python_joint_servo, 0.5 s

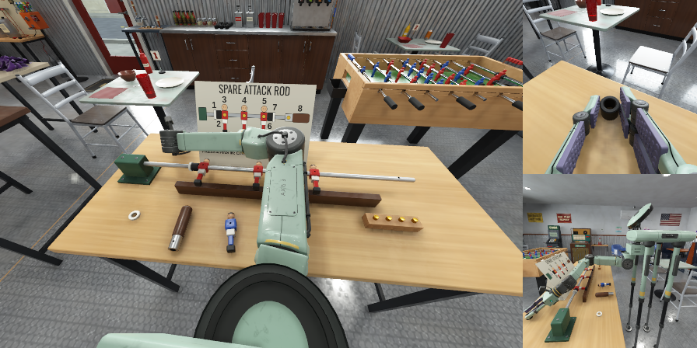R joints 9 94 -98 94 -144 55 78, 835 442 29, 74 44 -52, 51 -86 -1, 28. Torso joints 605. Base. Camera 235 8 494, 67 7 -74, 10 -99 0
arm.servo_j([0.148, 1.641, -1.706, 1.637, -2.513, 0.961, 1.354])
arm.gripper.move(0.028)
torso.move(0.605)
base.move(0.000, 0.000, 0.000)

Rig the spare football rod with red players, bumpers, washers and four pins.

arm.servo_j([0.168, 1.692, -1.674, 1.664, -2.448, 0.976, 1.351])
arm.gripper.move(0.020)
torso.move(0.606)
